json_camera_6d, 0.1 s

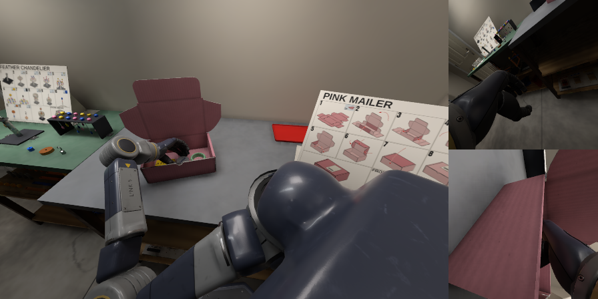R -167 43 592, 60 51 61, -13 -70 71, 42, tips 14 18 124, 22 77 125, 4 73 124, -12 70 121, -27 72 109. L -497 427 251, -7 58 81, 24 80 -55, 34, tips 15 -23 124, 21 -71 125, 4 -72 125, -13 -71 122, -28 -73 109. Base. Head -50 40. Camera 1233, 0 -77 -64
{"right": {"position": [-0.167, 0.043, 0.592], "rotation": [-0.787, 0.504, 0.355, -0.128, -0.696, 0.706], "gripper": 0.042, "thumb": [0.014, 0.018, 0.124], "index": [0.022, 0.077, 0.125], "middle": [0.004, 0.073, 0.124], "ring": [-0.012, 0.070, 0.121], "little": [-0.027, 0.072, 0.109]}, "left": {"position": [-0.497, 0.427, 0.251], "rotation": [0.968, -0.162, 0.193, 0.243, 0.801, -0.547], "gripper": 0.034, "thumb": [0.015, -0.023, 0.124], "index": [0.021, -0.071, 0.125], "middle": [0.004, -0.072, 0.125], "ring": [-0.013, -0.071, 0.122], "little": [-0.028, -0.073, 0.109]}, "base": [0.000, 0.000, 0.000], "head": [-0.871, 0.698]}

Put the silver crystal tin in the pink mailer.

{"right": {"position": [-0.167, 0.043, 0.592], "rotation": [-0.788, 0.504, 0.354, -0.127, -0.695, 0.707], "gripper": 0.045, "thumb": [0.014, 0.016, 0.124], "index": [0.022, 0.080, 0.125], "middle": [0.004, 0.075, 0.124], "ring": [-0.012, 0.073, 0.121], "little": [-0.027, 0.075, 0.109]}, "left": {"position": [-0.497, 0.427, 0.251], "rotation": [0.968, -0.161, 0.193, 0.243, 0.800, -0.548], "gripper": 0.034, "thumb": [0.015, -0.023, 0.124], "index": [0.021, -0.071, 0.125], "middle": [0.004, -0.072, 0.125], "ring": [-0.013, -0.071, 0.122], "little": [-0.028, -0.074, 0.109]}, "base": [0.000, 0.000, 0.000], "head": [-0.871, 0.698]}
